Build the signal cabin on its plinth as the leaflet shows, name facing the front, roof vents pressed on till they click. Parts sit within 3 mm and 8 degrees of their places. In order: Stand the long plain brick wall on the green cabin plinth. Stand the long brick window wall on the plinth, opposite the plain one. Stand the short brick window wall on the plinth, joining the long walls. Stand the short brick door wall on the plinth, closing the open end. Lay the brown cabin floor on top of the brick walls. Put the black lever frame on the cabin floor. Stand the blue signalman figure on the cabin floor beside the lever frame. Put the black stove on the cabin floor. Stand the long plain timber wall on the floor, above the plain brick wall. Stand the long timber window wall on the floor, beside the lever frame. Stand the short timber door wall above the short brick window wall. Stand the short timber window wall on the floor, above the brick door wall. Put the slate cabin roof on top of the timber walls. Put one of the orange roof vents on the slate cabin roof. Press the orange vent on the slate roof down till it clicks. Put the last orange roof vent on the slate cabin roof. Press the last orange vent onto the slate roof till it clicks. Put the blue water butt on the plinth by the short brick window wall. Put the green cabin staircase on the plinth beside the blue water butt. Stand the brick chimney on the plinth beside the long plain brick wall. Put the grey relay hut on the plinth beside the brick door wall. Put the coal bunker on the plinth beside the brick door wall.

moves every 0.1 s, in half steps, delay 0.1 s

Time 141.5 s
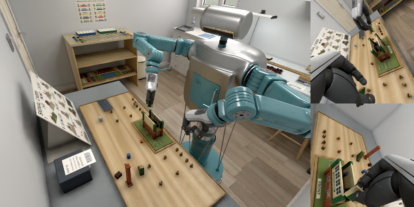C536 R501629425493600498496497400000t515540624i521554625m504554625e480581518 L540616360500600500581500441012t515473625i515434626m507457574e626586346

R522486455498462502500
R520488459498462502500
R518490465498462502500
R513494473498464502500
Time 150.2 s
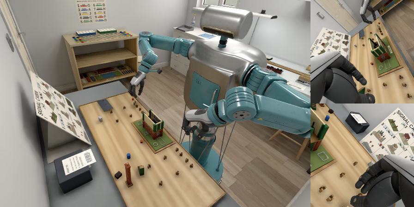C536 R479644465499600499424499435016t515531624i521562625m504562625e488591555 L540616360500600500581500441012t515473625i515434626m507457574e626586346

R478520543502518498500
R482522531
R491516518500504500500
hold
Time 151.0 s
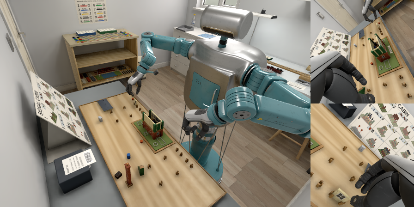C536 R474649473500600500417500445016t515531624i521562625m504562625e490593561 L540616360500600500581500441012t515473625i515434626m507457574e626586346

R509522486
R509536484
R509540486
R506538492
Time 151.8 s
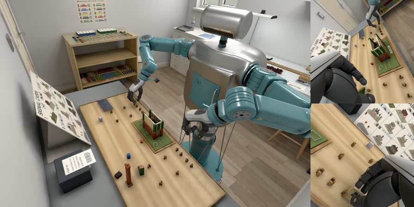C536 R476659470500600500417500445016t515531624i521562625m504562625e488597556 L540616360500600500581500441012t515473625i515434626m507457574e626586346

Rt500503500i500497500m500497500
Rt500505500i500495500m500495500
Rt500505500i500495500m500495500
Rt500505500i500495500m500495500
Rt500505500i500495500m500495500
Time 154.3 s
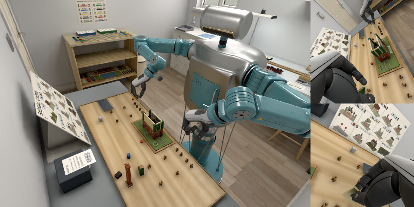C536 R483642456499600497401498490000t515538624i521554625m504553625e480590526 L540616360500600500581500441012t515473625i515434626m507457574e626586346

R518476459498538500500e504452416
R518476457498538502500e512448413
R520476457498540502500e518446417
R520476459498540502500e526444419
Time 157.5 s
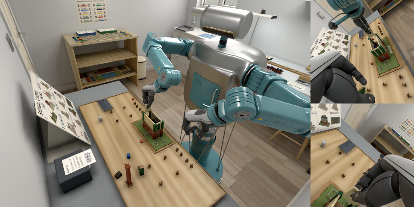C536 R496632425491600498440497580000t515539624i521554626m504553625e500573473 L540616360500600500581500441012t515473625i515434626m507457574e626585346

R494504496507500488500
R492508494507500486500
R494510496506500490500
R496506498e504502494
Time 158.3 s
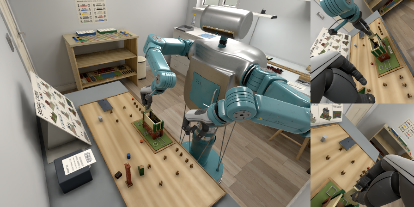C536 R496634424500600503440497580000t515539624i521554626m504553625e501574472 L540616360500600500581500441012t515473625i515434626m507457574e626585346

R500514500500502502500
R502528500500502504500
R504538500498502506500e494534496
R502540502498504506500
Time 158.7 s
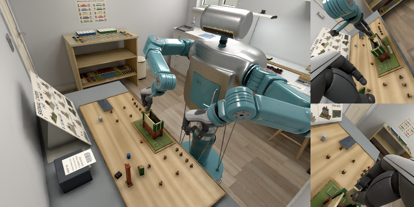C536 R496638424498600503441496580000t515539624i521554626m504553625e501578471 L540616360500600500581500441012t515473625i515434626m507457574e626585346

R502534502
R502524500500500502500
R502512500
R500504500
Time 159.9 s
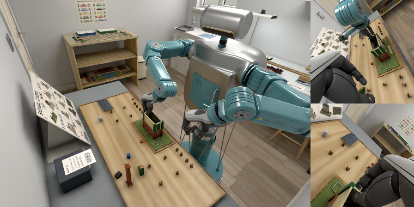C536 R496644424495600502442495581005t515536625i521556626m504556625e500582471 L540616360500600500581500441012t515473625i515434626m507457574e626585346

Rt500496500i500507500m500506500
Ri500505500
hold
Rm500501500
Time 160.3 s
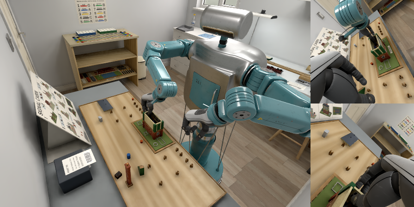C536 R496644424495600502442495581014t515532625i521561626m504561625e500582471 L540616360500600500581500441012t515473625i515434626m507457574e626585346

R500492500
R500478500
R500468500
R500468500e504474502
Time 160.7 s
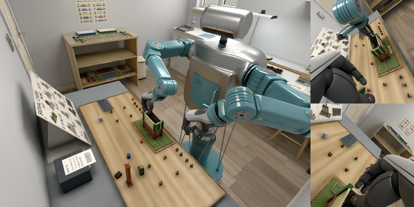C536 R496640424495600502442495581014t515532625i521562626m504561625e500580471 L540616360500600500581500441012t515473625i515434626m507457574e626585346

R500476500e504478500
Re502488502
hold
hold
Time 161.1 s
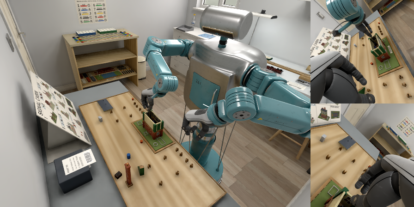C536 R496637424495600502442496581014t515532625i521562626m504561625e501577471 L540616360500600500581500441012t515473625i515434626m507457574e626585346

R500500500
R498498502t500498500i500501500m500502500
R486492509500498500500t500493500i500507500m500507500
R471488519500494500500t500487500i500512500m500513500e485480523
R461494526500486500500t500484500i500516500m500516500e478476535
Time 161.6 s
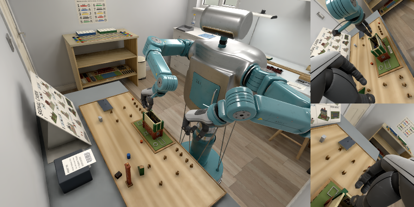C536 R494636425495600502441495580022t515528625i521565626m504566625e499575474 L540616360500600500581500441012t515473625i515434626m507457574e626586346

R456502530500478500500t500482500i500518500m500518500
R461506526500470498500t500482500i500517500m500517500
R467506522500466498500
R463508524500464498500i500506499
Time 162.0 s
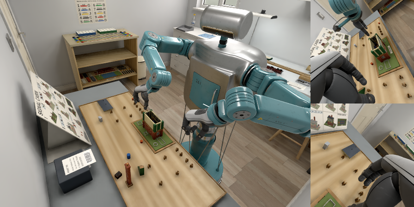C536 R486637431496600501427496569065t515507625i521587626m504587626e493572483 L540616360500600500581500441012t515473625i515434626m507457574e626585346

R454512530500464500500
R446514535500464500500
R442516539500462498500
R442516539500462498500e474494573
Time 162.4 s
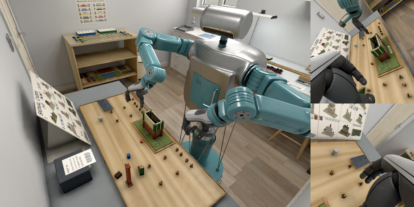C536 R476639437496600500412496547073t515503625i521590625m504590626e487572496 L540616360500600500581500441012t515473625i515434626m507457574e626585346

R440516541500464500500
R440516541500464500500
R440518541500464498500
R440518539500464498500
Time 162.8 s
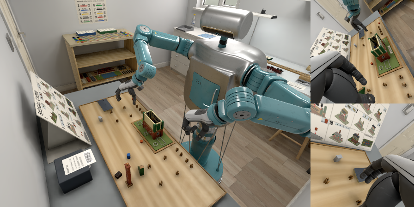C536 R463643446497600500402497522073t515503625i521590625m504590626e483572512 L540616360499600500581500441012t515473625i515434626m507457574e626585346

R440516539500464498500
R440516539500464500500e496508576
R440516541500464500500e500508572
R440516541500462500500e503512568
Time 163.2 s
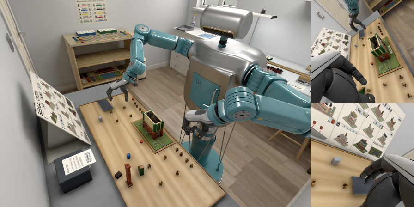C536 R451646454498600500400498495073t515503625i521590625m504590626e482575527 L540616360500600500581500441012t515473625i515434626m507457574e626585346

R440516539500462498500
R446516535500464498500
R454514530500464500500
R463512524500464500500
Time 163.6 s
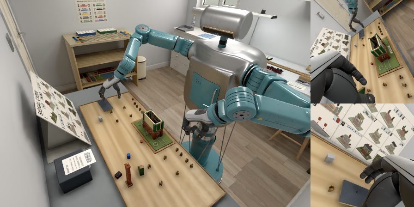C536 R439649462500600500405500469073t515503625i521590625m504590626e483578538 L540616360500600500581500441012t515473625i515434626m507457574e626586346

R467510522500464500500
R463514526500470500500
R454518530500478500500
R459524526500486500500
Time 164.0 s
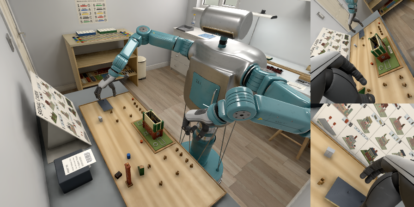C536 R431652467500600500415500447073t515503625i521590625m504590626e483582542 L540616360500600500581500441012t515473625i515434626m507457574e626585346

R469524518500492500500
R485516511
R496504504
hold
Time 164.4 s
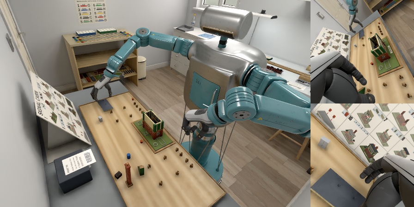C536 R426656471500600500418500443073t515503625i521590625m504590626e483584543 L540616360500600500581500441012t515473625i515434626m507457574e626586346

hold
hold
R504512492
R509524484
R511536483
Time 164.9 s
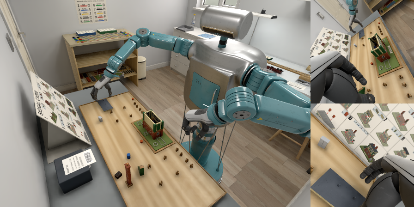C536 R426657470500600500418500443073t515503625i521590625m504590626e483585541 L540616360500600500581500441012t515473625i515434626m507457574e626585346

R509540486
R506538492
R502530496
R500518500
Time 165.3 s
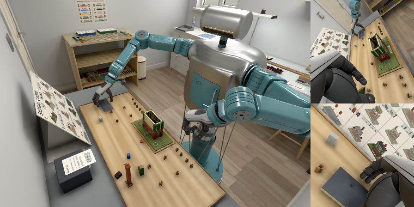C536 R428665467500600500418500443073t515503625i521590625m504590626e482588539 L540616360500600500581500441012t515473625i515434626m507457574e626585346

hold
hold
Rt500501500i500497500m500497500
Rt500503500i500495500m500495500
Rt500504500i500494500m500495500
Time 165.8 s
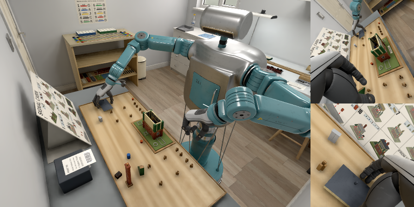C536 R428667467500600500418500443071t515503625i521589625m504589626e482588539 L540616360500600500581500441012t515473625i515434626m507457574e626585346

Ri500495500m500495500
Rt500503500i500495500m500495500
Rt500503500i500495500m500495500
Rt500503500i500495500m500495500
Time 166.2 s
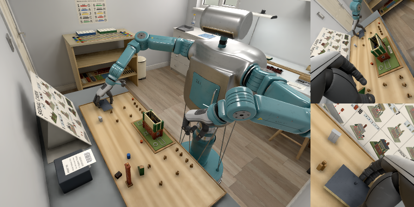C536 R428667467500600500418500443061t515507625i521582625m504583626e482588539 L540616360500600500581500441012t515473625i515434626m507457574e626586346

Rt500504500i500495500m500495500
Rt500501500i500499500m500499500
Rt501508500i500496500m500498499
Rt501515499i500492499m500496499
Rt501517499i500491499
Rt501517499i500489499m500494499
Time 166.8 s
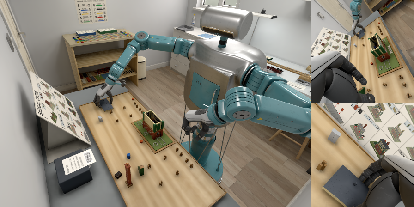C536 R428667467500600500418500443055t515510625i521579626m504579626e482588539 L540616360500600500581500441012t515473625i515434626m507457574e626586346

Rm500493499
Rt501517498
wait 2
R502480498
R506460496
R521438485e505468510
R539428472e506460506
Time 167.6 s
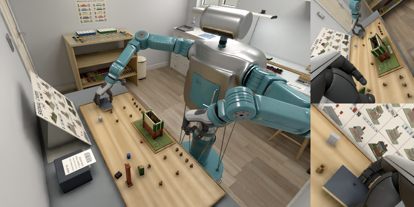C536 R429661467500600500418500443055t515510624i521579626m504579626e482585540 L540616360500600500581500441012t515473625i515434626m507457574e626585346

R560434455e502462492
R575450448e501470486
R581460442e499472476
R583468442
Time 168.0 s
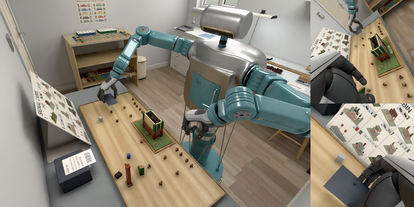C536 R442649457500600500418500443055t515510624i521579626m504579626e483578538 L540616360500600500581500441012t515473625i515434626m507457574e626586346

R583470440
R585474440
R583472440e501476444
R583472440500502500500e503468440
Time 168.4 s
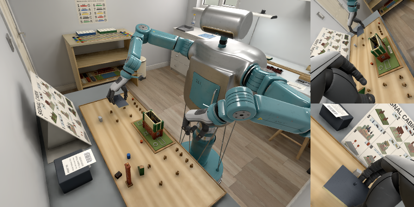C536 R460643445500600500418500443055t515510624i521579626m504579626e482574528 L540616360500600500581500441012t515473625i515434626m507457574e626585346

R585470440t500517498i499489498
R585472440
R583472440
R583472442e518474427
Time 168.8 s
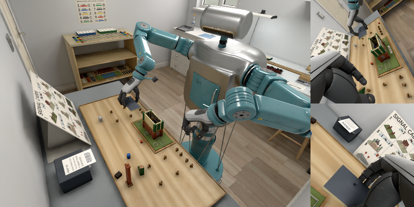C536 R477637432499600500417499444055t515509624i521579625m504579626e484569514 L540616360500600500581500441012t515473625i515434626m507457574e626585346

R585472442e524472423
R585476440e528478419
R581492442e528492419
R573508448e528500425
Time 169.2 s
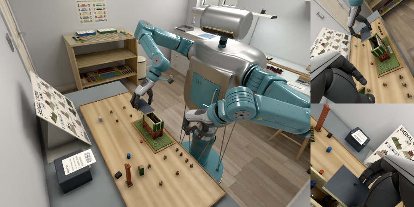C536 R495632420499600500417499444055t515509624i521579625m504579626e489564497 L540616360500600500581500441012t515473625i515434626m507457574e626585346

R550524466e519510447
R525532483e510516466
R506524496
hold
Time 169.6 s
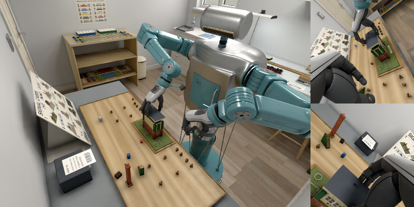C536 R504637414500600500417500444055t515509624i521579625m504579626e492567489 L540616360500600500581500441012t515473625i515434626m507457574e626585346

R500500500
hold
hold
R498506500
R496512498
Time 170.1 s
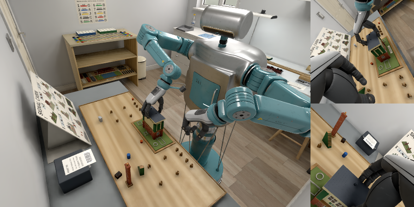C536 R504638413500600500417500444055t515509624i521579625m504579626e491567489 L540616360500600500581500441012t515473625i515434626m507457574e626585346

R496514498502500500500
R498512498
R500508500
hold
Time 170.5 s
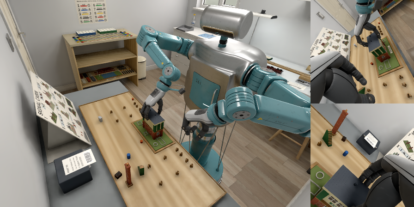C536 R503641413500600501417500444055t515509624i521579625m504579626e491569489 L540616360500600500581500441012t515473625i515434626m507457574e626585346

hold
Rt500513499i500492499m501495499
Rt500504500i500497500m500498500
Rt500499500i500501500m500501500
Rt500499500
Rt500499500i500502500m500502500
Rt500498500i500502500m500503500
Rt500495500i500508500m500507500
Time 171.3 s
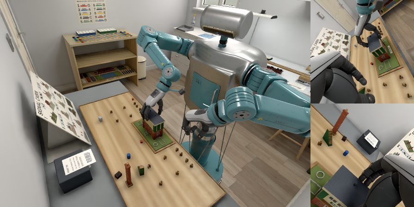C536 R503641413500600501417500444060t515506624i521581625m504581626e491569489 L540616360500600500581500441012t515473625i515434626m507457574e626585346

Rt500495500i500508500m500508500
Rt500498500
Rt500501500
R500498500i500501500
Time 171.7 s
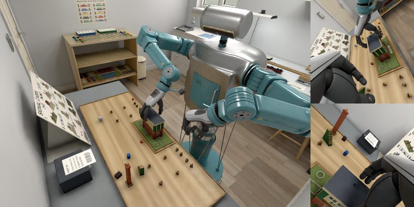C536 R503641413500600501417500444071t515503624i521589625m504589626e491569489 L540616360500600500581500441012t515473625i515434626m507457574e626585346

R500486500
R500472500
R500466500
R500470500
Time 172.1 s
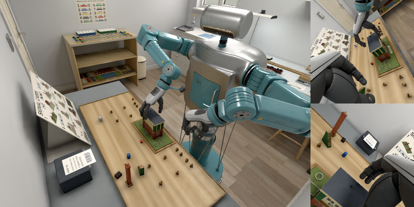C536 R503636413500600501417500444070t515504624i521589625m504589626e492567490 L540616360500600500581500441012t515473625i515434626m507457574e626585346

R500482500
hold
hold
hold
R491496512500492500500 L486510509
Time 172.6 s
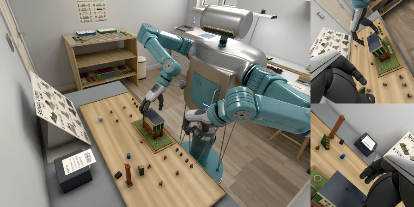C536 R503634413500600501417500444070t515504624i521589625m504589626e492565490 L540616360500600500581500441012t515473625i515434626m507457574e626585346

R483492525500484500500e486490541 L469522518500502500500
R472488541500474500500 L448536533
R467484550500468500500 L436544541500504500500
R463480558500464500500 L428550546500504500500e432506505
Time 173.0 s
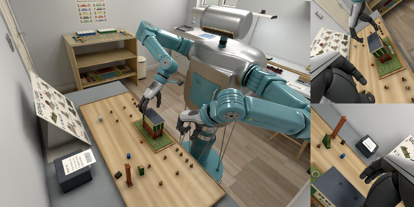C536 R499632419499600501426500433070t515504624i521589625m504589626e487564503 L532622365500600500580500440012t515473625i515434626m507457574e617587346

R461482560500462500500 L426554548e427508508
R461482560500462498500 L424554548500502500500e425514512
R461482560500462498500 L424554548500504502500e423518516
R459480558500462500500 L424554548500504502500
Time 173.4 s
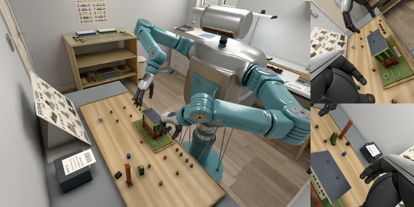C536 R491628432500600500446500416070t515504624i521589625m504589626e484566525 L516633375501600500579500438012t515473625i515434626m507457574e601590348

R461480558500462500500 L426552548500504502500
R461480560500462500500 L426554548500504500500
R461482560500462500500 L426554548
R459482560502462500500 L428556546500504502500
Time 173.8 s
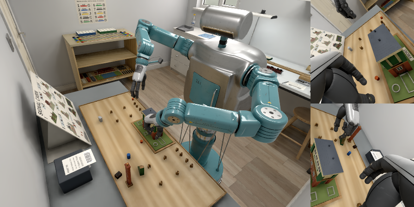C536 R483624444499600499471499404070t515504624i521589625m504589626e485571542 L500644385501600500576500436012t515473625i515434626m507457574e585595355

R459482560502462500500 L436554541
R461480558502460500500e512518543 L452546530e454518536
R461480558500460500500e510516535 L471534519
R463482556500462500500e509516528 L488518507
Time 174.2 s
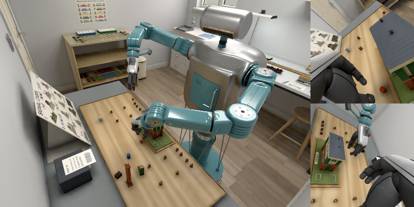C536 R475620457500600500499500400070t515504624i521589625m504589626e488576552 L488654393500600500575500434012t515473625i515434626m507457574e574600363

R465484554502466500500e505512516
R472486543502472500500
R481490529502480500500
R489496513
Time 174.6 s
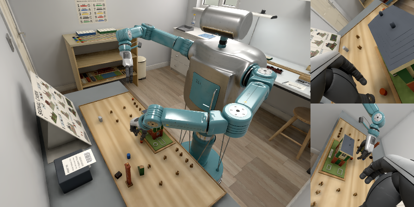C536 R468616467500600499521499402070t515504624i521589625m504589626e488578554 L488656393500600500575500434012t515473625i515434626m507457574e574600363

hold
R500500500500500500500
hold
hold
L506512504
